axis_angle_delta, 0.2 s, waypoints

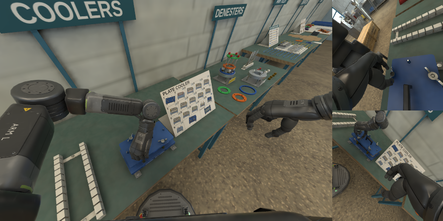R 266 -329 312, 0 0 -100, 69 72 0, 36, tips 15 21 124, 23 72 125, 6 72 125, -10 40 66, -21 39 60. L 286 99 128, 0 0 -100, 90 -43 0, 18, tips 15 -24 124, 15 -70 125, 6 -43 74, -10 -40 66, -21 -40 59. Base. Head -3 46. Camera 71 -6 626, 69 -3 -72, -5 -100 0

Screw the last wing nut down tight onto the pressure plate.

right position: 0.0 0.0 0.0; gripper: 3.6; thumb: 0.0 -0.1 0.0; index: 0.0 0.0 0.0; middle: 0.0 0.1 0.0; ring: 0.0 0.0 0.0; little: 0.0 0.0 -0.1
left position: 1.3 -0.3 1.8; rotation: 0.00 0.00 1.00 13.0; gripper: 1.8; thumb: 0.0 0.0 -0.1; index: 0.0 0.0 0.0; middle: 0.0 0.0 0.0; ring: 0.0 0.0 0.0; little: 0.0 0.0 0.0
base: 0.0 0.0 0.0
